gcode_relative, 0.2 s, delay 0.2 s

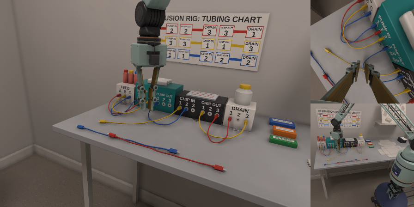R 735 -434 71, -1 0 -100, -59 -81 1, 19. Base. Camera 358 259 343, 42 -85 -32, -89 -46 6

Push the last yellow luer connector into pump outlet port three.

G91 G1 X31.5 Y29.8 Z-4.7 A0.3 B0.1 C19.5 S19.4
